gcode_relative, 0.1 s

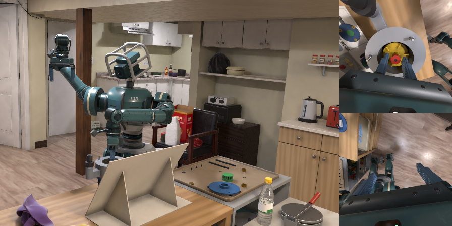R 297 -292 467, 0 0 -100, 0 -100 0, 110. L 603 118 155, 0 0 -100, -94 -34 0, 35. Base. Camera 1984 637 652, -97 -19 -18, -20 98 5

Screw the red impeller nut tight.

T2 G91 G1 X-0.1 Y-0.1 Z0.0 A0.2 B-0.3 C4.3 S35.2
